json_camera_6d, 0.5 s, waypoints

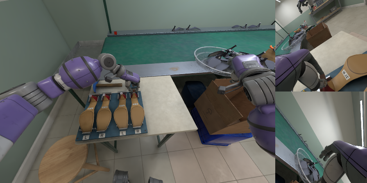R 421 -89 408, 52 10 85, 7 -99 7, 68, tips 15 5 124, 23 88 125, 6 88 125, -10 41 66. L -22 -8 547, 5 66 75, -99 14 -6, 4, tips 15 -32 124, 16 -59 126, 6 -44 68, -10 -41 61. Base. Head 10 50. Camera 509, 0 -64 -77
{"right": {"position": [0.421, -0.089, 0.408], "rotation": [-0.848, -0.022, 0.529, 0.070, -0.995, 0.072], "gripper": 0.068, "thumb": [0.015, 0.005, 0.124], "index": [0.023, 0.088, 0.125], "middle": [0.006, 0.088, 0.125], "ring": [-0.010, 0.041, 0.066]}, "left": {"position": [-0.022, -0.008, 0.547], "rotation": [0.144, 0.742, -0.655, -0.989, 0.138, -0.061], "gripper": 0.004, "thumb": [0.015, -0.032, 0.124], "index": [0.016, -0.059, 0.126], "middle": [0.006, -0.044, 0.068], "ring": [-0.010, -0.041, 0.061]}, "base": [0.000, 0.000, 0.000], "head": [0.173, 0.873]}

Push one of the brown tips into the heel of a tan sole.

{"right": {"position": [0.421, -0.089, 0.408], "rotation": [-0.848, -0.022, 0.529, 0.070, -0.995, 0.072], "gripper": 0.068, "thumb": [0.015, 0.005, 0.124], "index": [0.023, 0.088, 0.125], "middle": [0.006, 0.088, 0.125], "ring": [-0.010, 0.041, 0.066]}, "left": {"position": [-0.022, -0.006, 0.552], "rotation": [0.144, 0.742, -0.655, -0.989, 0.138, -0.061], "gripper": 0.004, "thumb": [0.015, -0.032, 0.124], "index": [0.016, -0.060, 0.126], "middle": [0.006, -0.044, 0.069], "ring": [-0.010, -0.041, 0.061]}, "base": [0.000, 0.000, 0.000], "head": [0.172, 0.873]}
